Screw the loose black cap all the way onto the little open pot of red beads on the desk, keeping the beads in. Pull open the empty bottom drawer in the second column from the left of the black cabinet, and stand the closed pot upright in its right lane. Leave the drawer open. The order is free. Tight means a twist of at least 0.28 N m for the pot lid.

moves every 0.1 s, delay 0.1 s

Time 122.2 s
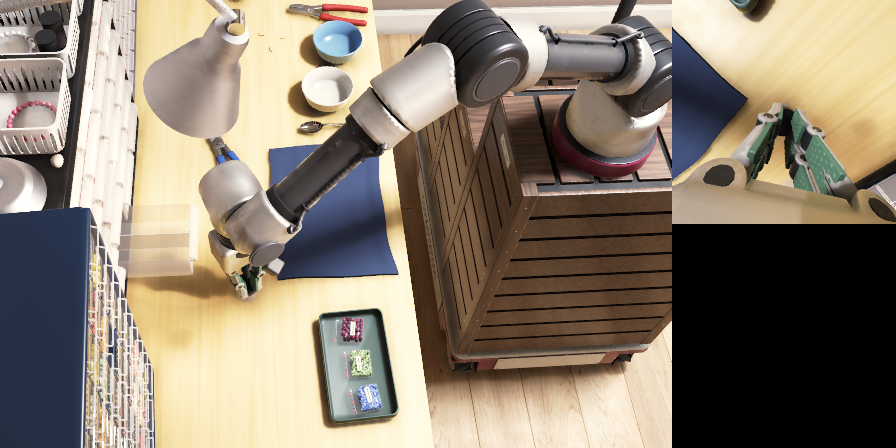C557 R469797415500600500413500451014

R505523502500554499500
R505525503501560499500
R505526503501560498500
R505526502500554498500
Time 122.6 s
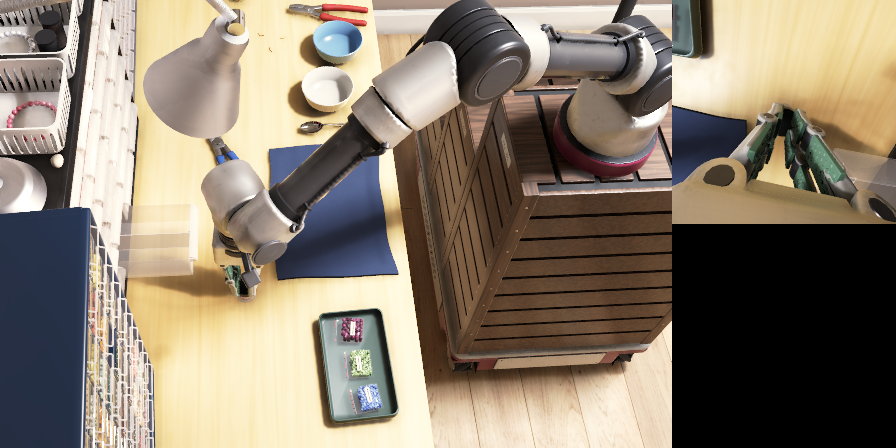C557 R469797415498600500402498520014

R505526502500545498500
R505526502500528498500
R505527502501513498500
hold
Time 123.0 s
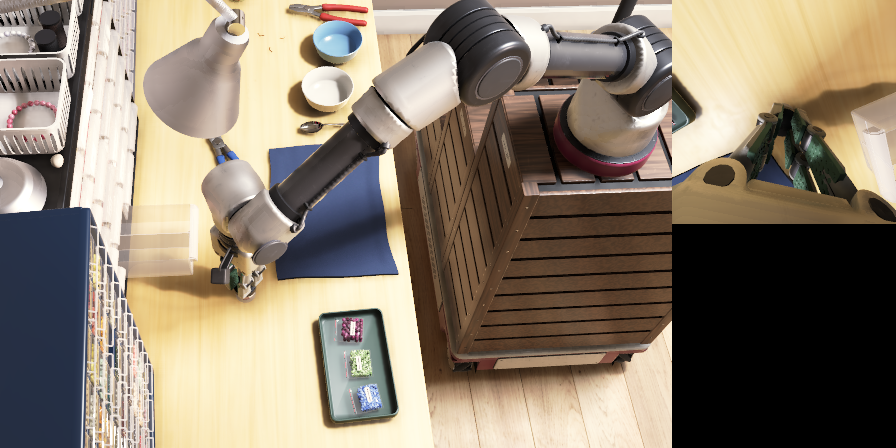C557 R469797415499600499424499565014

hold
hold
R505528502500510498500
R505530502500517498500
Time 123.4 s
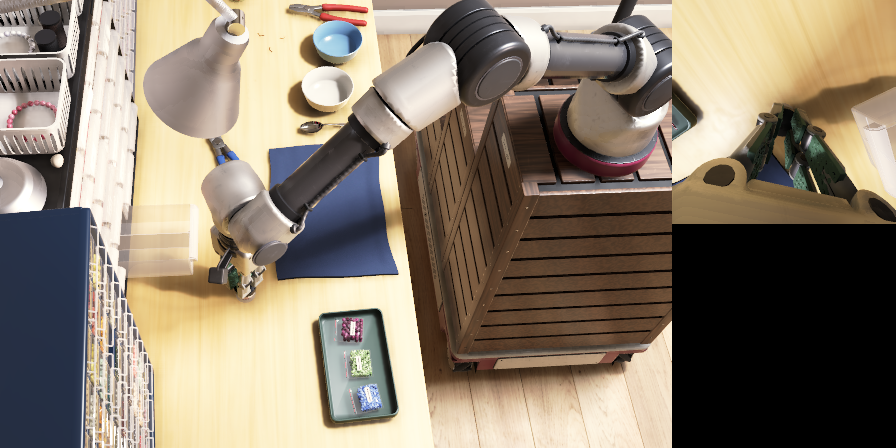C557 R469797415499600500425499566014

R505530502500515498500
R499500500500500500500
R499500500500497500500
hold
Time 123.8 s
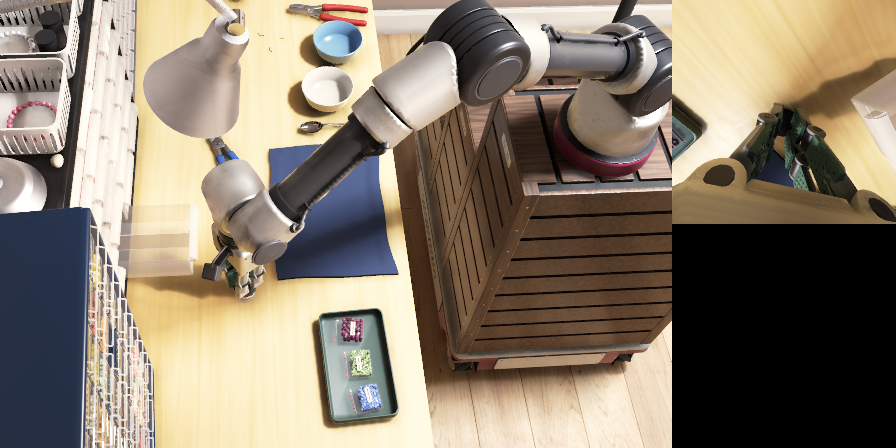C557 R469796415499600500432499573014

hold
hold
R502496501500500499500
R502492501
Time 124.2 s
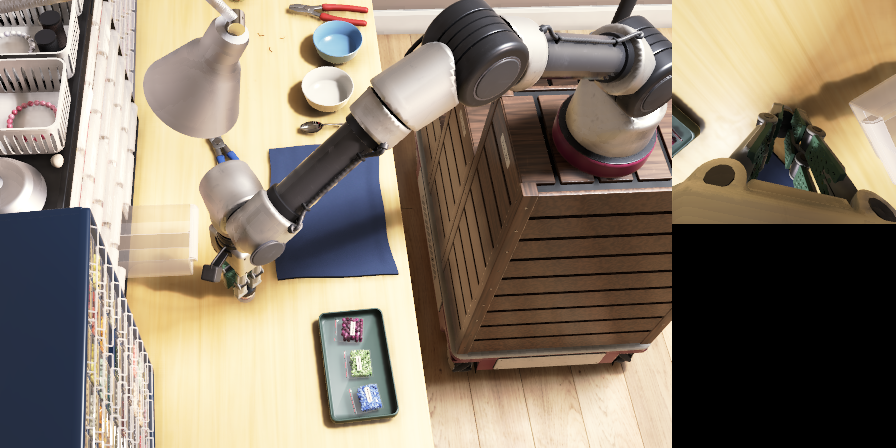C557 R469797415499600500432500573014

R502492501500500499500
hold
R501497501
hold
hold
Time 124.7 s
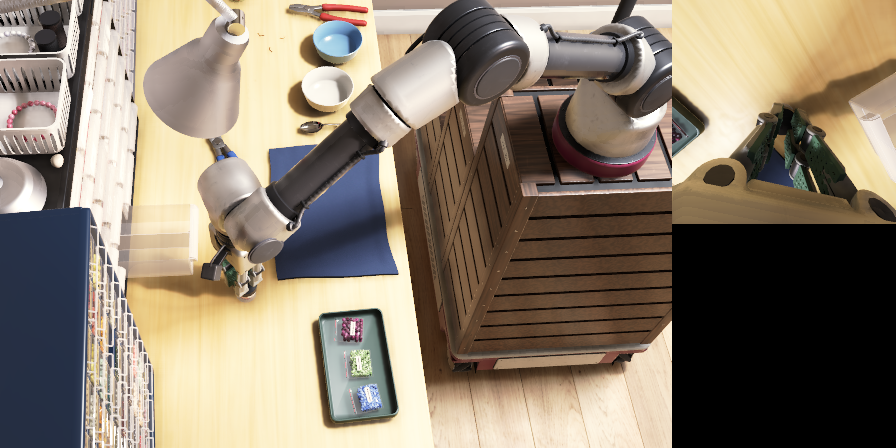C557 R469795415500600500432500573014

R501498501500500500540
R501498501500500500540
R501498501500500500540
R501498501500500500540
hold
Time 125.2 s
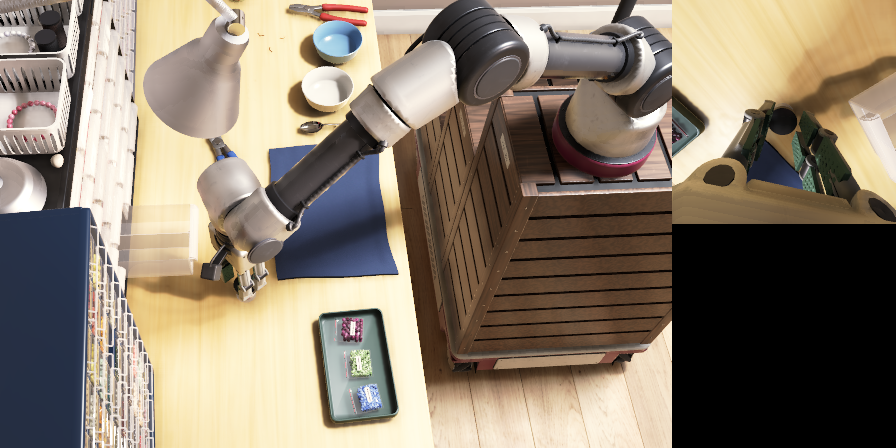C557 R469795415500600500432500573053

hold
R501499501
R501503501
R501506502
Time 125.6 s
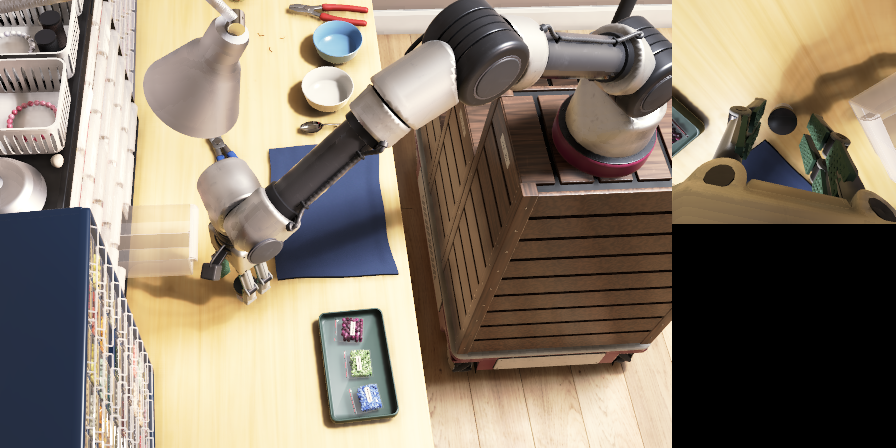C557 R469796415500600500432500573056

R502507502
R502504502
hold
hold
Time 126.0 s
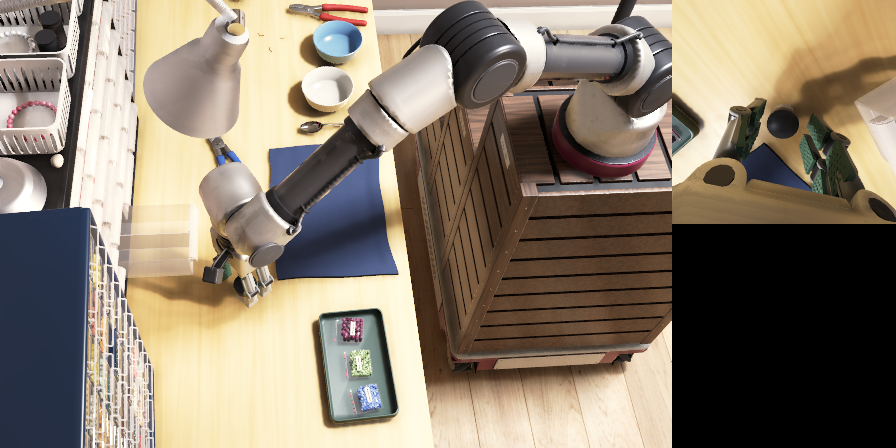C557 R470798415500600500432500573056

hold
R501498501500500500460
R501498501500500500460
R500498501500500500460
hold
R501498501500500500460
R501498501500500500462
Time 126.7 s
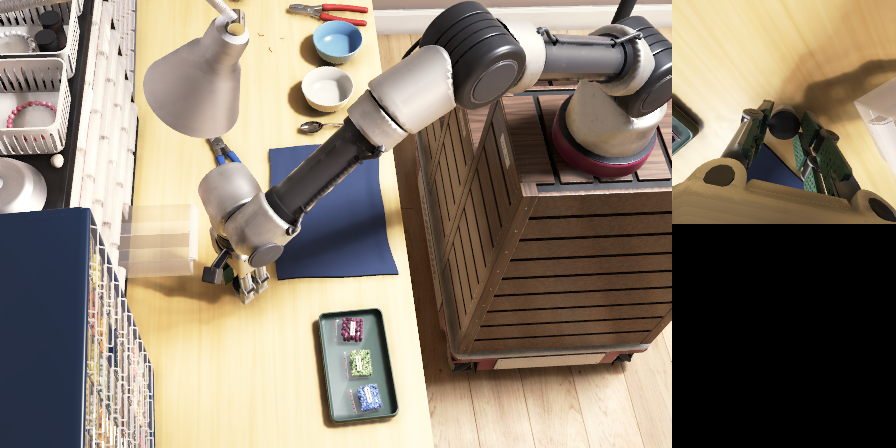C557 R469798415500600500432500573038

hold
hold
R501496501500499501500
R500490502500497501500
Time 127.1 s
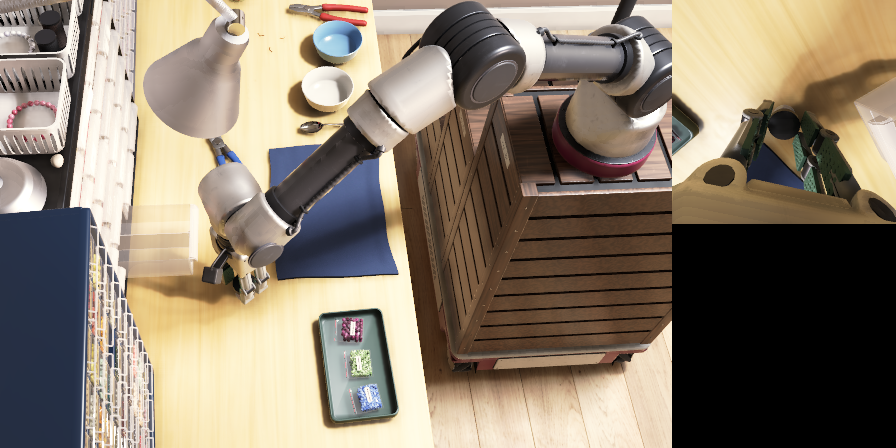C557 R469798415500600500432500573038

R496479504499490501500
R489465507499479502500
R482458511500469503500
R476457516501464503500
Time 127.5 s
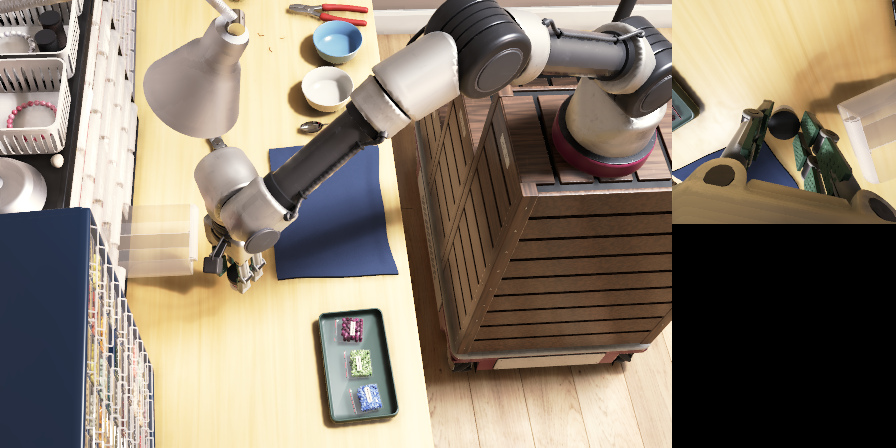C557 R465787418497600499415498553038

R470467521501467503500
R464480524501474502500
R460491526501480502500
R459497527501483501500
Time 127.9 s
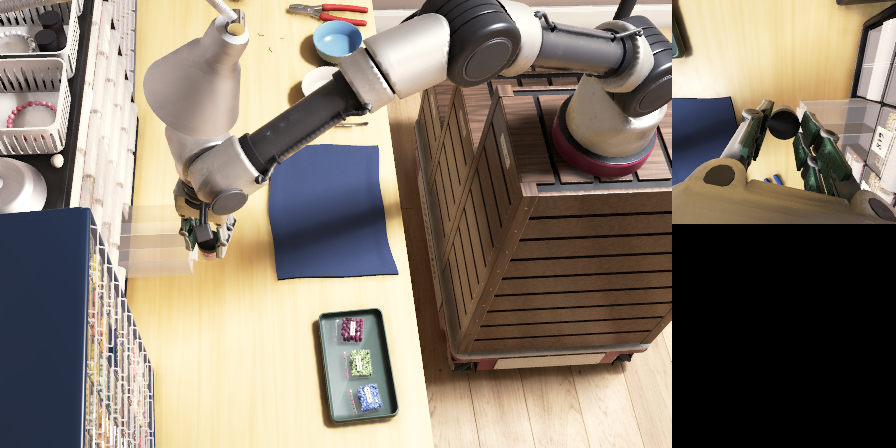C557 R452778427495600500402495517038

R459498528500485501500
R460499527500486502500
R466498523500489502500
R476499516501492501500
